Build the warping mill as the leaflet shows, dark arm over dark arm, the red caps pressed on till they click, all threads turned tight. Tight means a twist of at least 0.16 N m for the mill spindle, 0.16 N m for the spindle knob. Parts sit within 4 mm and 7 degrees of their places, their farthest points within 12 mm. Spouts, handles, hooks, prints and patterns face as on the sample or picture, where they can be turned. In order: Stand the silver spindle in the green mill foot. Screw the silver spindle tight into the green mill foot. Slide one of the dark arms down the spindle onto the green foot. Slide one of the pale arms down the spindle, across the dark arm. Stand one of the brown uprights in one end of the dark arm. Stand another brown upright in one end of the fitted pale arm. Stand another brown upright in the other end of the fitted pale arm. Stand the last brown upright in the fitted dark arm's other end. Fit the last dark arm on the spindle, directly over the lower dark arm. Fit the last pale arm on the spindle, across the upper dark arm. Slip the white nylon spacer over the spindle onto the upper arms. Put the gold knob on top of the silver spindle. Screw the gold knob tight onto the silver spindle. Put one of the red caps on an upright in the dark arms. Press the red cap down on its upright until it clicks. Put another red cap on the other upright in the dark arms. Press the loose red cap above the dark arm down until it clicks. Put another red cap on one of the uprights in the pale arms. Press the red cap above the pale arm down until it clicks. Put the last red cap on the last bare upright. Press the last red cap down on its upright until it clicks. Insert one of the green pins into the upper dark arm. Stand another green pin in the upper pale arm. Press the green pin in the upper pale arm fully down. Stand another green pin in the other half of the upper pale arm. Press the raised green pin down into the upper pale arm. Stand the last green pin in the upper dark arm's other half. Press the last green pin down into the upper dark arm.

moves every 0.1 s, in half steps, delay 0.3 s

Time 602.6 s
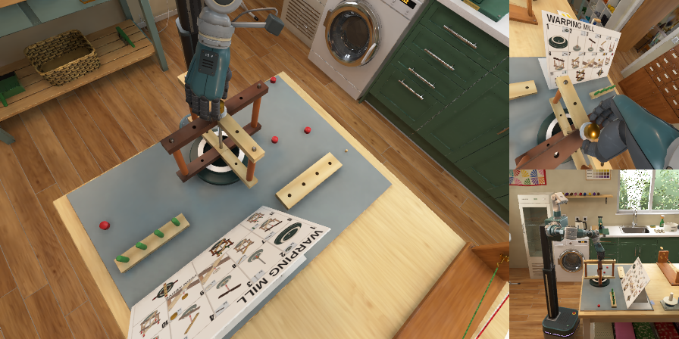C565 R492612344504598518481518403038t515520624i521573625m503573626r488574622l473576610e415537357

R502498508500402500500e457504516
R500500506500408500500e470508511
R500500506500410500500
R500500506500412500500
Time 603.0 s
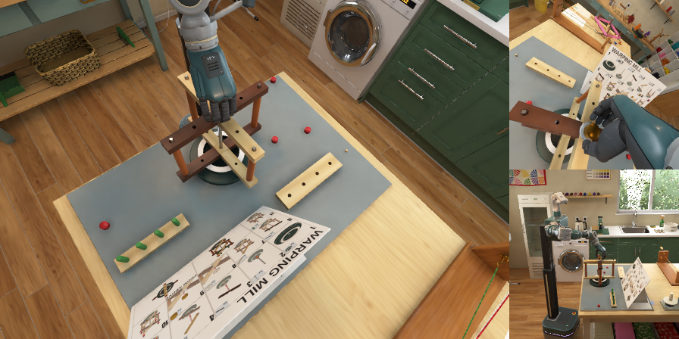C565 R492612345490598515555518419038t515520624i521573625m503573626r488574622l473576610e403537361

R498498506500412500500
R498498506500410500500
R498500506500408500500e512536492
R498500506500404500500
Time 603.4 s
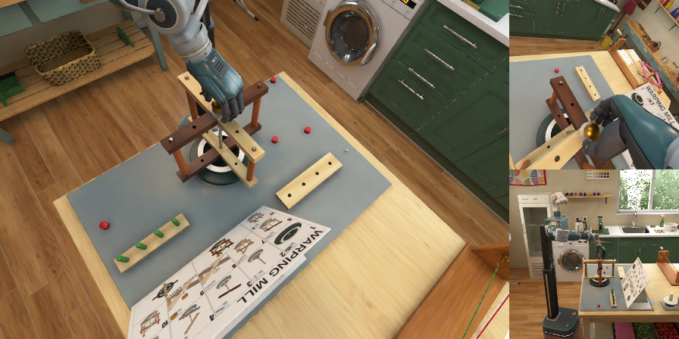C565 R492612345483598506594518471038t515520624i521573625m503573626r488574622l473576610e399539362

R496500504500398500500
R496498504498396500500
R496500504498396500500e557510482
R498498502500396500500
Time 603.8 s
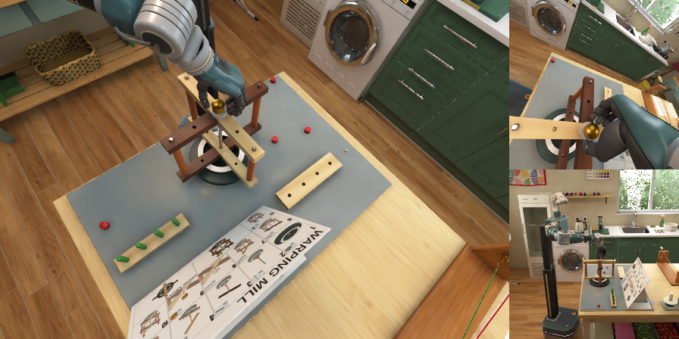C565 R491612345484598494591517537038t515520624i521573625m503573626r488574622l473576610e402546360

R498498500500396502500
R498500500498394502500
R498500500498394500500
R498500500498396500500
